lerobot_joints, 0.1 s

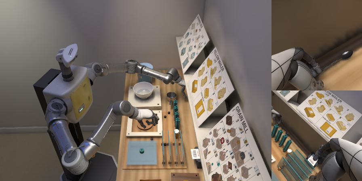R joints 72 60 -49 126 65 -71 48, 623 -97 352, 14 10 -99, 80 57 17, 40, tips 14 23 134, 26 79 135, 7 79 135, -11 44 71. L joints 28 62 -28 81 57 -41 33, 728 548 60, 18 -19 -96, -97 -21 -14, 18, tips 16 -33 134, 25 -68 135, 6 -68 135, -11 -68 131. Torso joints 773. Base. Camera 977 -1056 1432, -31 71 -63, 93 36 -6
{"right_j1.pos": 71.8, "right_j2.pos": 59.9, "right_j3.pos": -48.7, "right_j4.pos": 126.0, "right_j5.pos": 65.0, "right_j6.pos": -70.8, "right_j7.pos": 47.7, "right_grip.pos": 38, "right_thumb_x.pos": 14.1, "right_thumb_y.pos": 23.1, "right_thumb_z.pos": 133.9, "right_index_x.pos": 25.9, "right_index_y.pos": 79.0, "right_index_z.pos": 135.1, "right_middle_x.pos": 6.7, "right_middle_y.pos": 78.8, "right_middle_z.pos": 135.2, "right_ring_x.pos": -10.7, "right_ring_y.pos": 43.7, "right_ring_z.pos": 71.0, "left_j1.pos": 28.0, "left_j2.pos": 62.2, "left_j3.pos": -27.9, "left_j4.pos": 80.6, "left_j5.pos": 56.7, "left_j6.pos": -41.4, "left_j7.pos": 32.6, "left_grip.pos": 18, "left_thumb_x.pos": 15.7, "left_thumb_y.pos": -33.3, "left_thumb_z.pos": 134.3, "left_index_x.pos": 24.8, "left_index_y.pos": -67.7, "left_index_z.pos": 135.5, "left_middle_x.pos": 6.3, "left_middle_y.pos": -67.9, "left_middle_z.pos": 135.3, "left_ring_x.pos": -11.4, "left_ring_y.pos": -68.3, "left_ring_z.pos": 131.3, "t1.pos": 772.8, "forward.pos": 0.0, "left.pos": 0.0, "turn_left.pos": 0.0}

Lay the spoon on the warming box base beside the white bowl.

{"right_j1.pos": 71.8, "right_j2.pos": 59.9, "right_j3.pos": -48.6, "right_j4.pos": 126.2, "right_j5.pos": 65.0, "right_j6.pos": -70.8, "right_j7.pos": 47.8, "right_grip.pos": 38, "right_thumb_x.pos": 14.4, "right_thumb_y.pos": 23.7, "right_thumb_z.pos": 133.8, "right_index_x.pos": 25.6, "right_index_y.pos": 79.4, "right_index_z.pos": 135.2, "right_middle_x.pos": 7.4, "right_middle_y.pos": 78.2, "right_middle_z.pos": 135.3, "right_ring_x.pos": -10.7, "right_ring_y.pos": 43.7, "right_ring_z.pos": 70.7, "left_j1.pos": 36.8, "left_j2.pos": 55.5, "left_j3.pos": -32.3, "left_j4.pos": 70.6, "left_j5.pos": 49.6, "left_j6.pos": -48.1, "left_j7.pos": 37.1, "left_grip.pos": 18, "left_thumb_x.pos": 15.5, "left_thumb_y.pos": -33.4, "left_thumb_z.pos": 134.3, "left_index_x.pos": 25.0, "left_index_y.pos": -67.3, "left_index_z.pos": 135.8, "left_middle_x.pos": 6.3, "left_middle_y.pos": -67.4, "left_middle_z.pos": 135.0, "left_ring_x.pos": -11.4, "left_ring_y.pos": -68.4, "left_ring_z.pos": 131.3, "t1.pos": 772.9, "forward.pos": 0.0, "left.pos": 0.0, "turn_left.pos": 0.0}
